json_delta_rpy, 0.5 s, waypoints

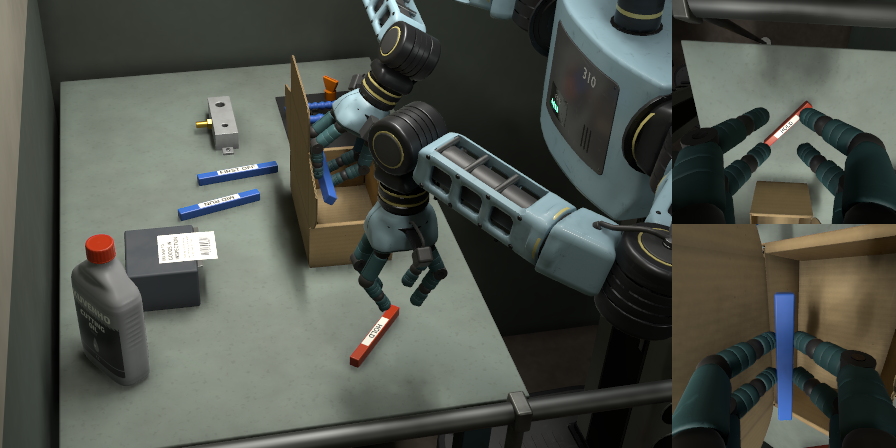R 450 -118 103, 53 -4 -85, -84 7 -53, 10, tips 19 -12 131, 19 14 131, -19 14 131, -19 -12 130. L 436 212 139, 0 0 -100, 100 0 0, 25, tips 19 21 131, 19 -20 131, -19 -20 131, -19 20 131. Base. Camera 761 1170 1001, -20 -77 -60, -97 23 2

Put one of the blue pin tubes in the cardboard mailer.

{"right": {"position": {"x": 1.9, "y": -1.1, "z": -36.1}, "rotation": {"roll": -0.1, "pitch": 0.8, "yaw": 0.1}, "grip": 0.00, "thumb": {"thumb_x": 0.0, "thumb_y": 10.2, "thumb_z": -3.9}, "index": {"index_x": 0.0, "index_y": -16.8, "index_z": -6.9}, "middle": {"middle_x": 0.0, "middle_y": -13.8, "middle_z": -5.9}, "ring": {"ring_x": 0.0, "ring_y": 12.5, "ring_z": -5.6}}, "left": {"position": {"x": 0.5, "y": -0.1, "z": -0.3}, "thumb": {"thumb_x": 0.0, "thumb_y": 0.2, "thumb_z": 0.1}, "index": {"index_x": 0.0, "index_y": -0.3, "index_z": 0.1}, "middle": {"middle_x": 0.0, "middle_y": -0.3, "middle_z": 0.1}, "ring": {"ring_x": 0.0, "ring_y": -0.1, "ring_z": -0.3}}}
